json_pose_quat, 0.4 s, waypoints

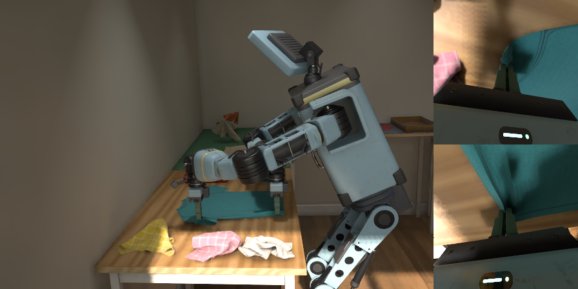R 253 127 800, 0 5 -100, -1 -100 -5, 4. L 551 206 812, 0 3 -100, 0 -100 -3, 3. Base. Camera 253 1685 1430, 14 -97 -22, -99 -13 -6
{"right": {"position": [0.253, 0.127, 0.800], "rotation": [0.023, -1.000, 0.005, 0.001], "gripper": 0.004}, "left": {"position": [0.551, 0.206, 0.812], "rotation": [0.014, -1.000, -0.001, -0.001], "gripper": 0.003}, "base": [0.000, 0.000, 0.000]}

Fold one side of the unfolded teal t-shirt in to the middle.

{"right": {"position": [0.253, 0.120, 0.816], "rotation": [0.078, -0.997, 0.004, 0.004], "gripper": 0.001}, "left": {"position": [0.551, 0.182, 0.858], "rotation": [0.053, -0.999, -0.001, -0.007], "gripper": 0.001}}
